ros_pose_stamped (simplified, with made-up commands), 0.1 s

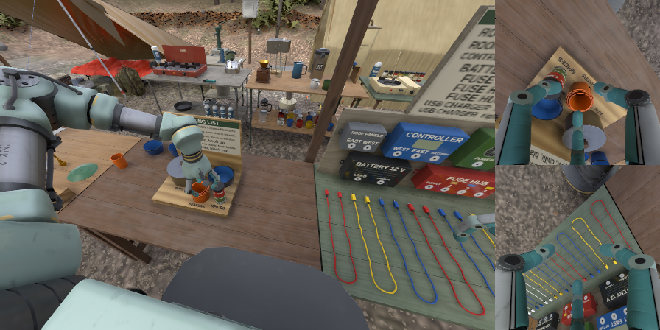R 312 -410 347, 0 0 -100, 94 34 0, 77, tips 0 -47 147, 41 24 146, -40 23 146. L 434 263 180, 0 0 -100, -96 28 0, 57, tips 0 37 146, 32 -18 147, -32 -18 147. Base. Head 13 45. Camera 105 19 672, 69 15 -71, 22 -98 0
right_pose: {position: {x: 0.3122, y: -0.4100, z: 0.3467}, orientation: {x: 0.573, y: 0.820, z: 0.000, w: 0.002}}
right_gripper: {position: 0.0774}
right_thumb: {thumb_x: 0.0000, thumb_y: -0.0468, thumb_z: 0.1467}
right_index: {index_x: 0.0406, index_y: 0.0235, index_z: 0.1464}
right_middle: {middle_x: -0.0401, middle_y: 0.0233, middle_z: 0.1463}
left_pose: {position: {x: 0.4344, y: 0.2626, z: 0.1798}, orientation: {x: 0.601, y: -0.799, z: 0.001, w: 0.000}}
left_gripper: {position: 0.0573}
left_thumb: {thumb_x: 0.0000, thumb_y: 0.0366, thumb_z: 0.1462}
left_index: {index_x: 0.0315, index_y: -0.0185, index_z: 0.1466}
left_middle: {middle_x: -0.0322, middle_y: -0.0178, middle_z: 0.1466}
base: {forward: 0.0000, left: 0.0000, turn_left: 0.000}
head: {pan: 0.219, tilt: 0.787}

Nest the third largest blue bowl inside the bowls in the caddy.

right_pose: {position: {x: 0.3124, y: -0.4103, z: 0.3464}, orientation: {x: 0.573, y: 0.820, z: 0.001, w: 0.002}}
right_gripper: {position: 0.0779}
right_thumb: {thumb_x: 0.0000, thumb_y: -0.0471, thumb_z: 0.1467}
right_index: {index_x: 0.0413, index_y: 0.0233, index_z: 0.1464}
right_middle: {middle_x: -0.0405, middle_y: 0.0234, middle_z: 0.1463}
left_pose: {position: {x: 0.4188, y: 0.2753, z: 0.1805}, orientation: {x: 0.582, y: -0.813, z: 0.001, w: 0.000}}
left_gripper: {position: 0.0575}
left_thumb: {thumb_x: 0.0000, thumb_y: 0.0361, thumb_z: 0.1461}
left_index: {index_x: 0.0316, index_y: -0.0185, index_z: 0.1467}
left_middle: {middle_x: -0.0323, middle_y: -0.0176, middle_z: 0.1466}
base: {forward: 0.0000, left: -0.0001, turn_left: 0.000}
head: {pan: 0.217, tilt: 0.787}
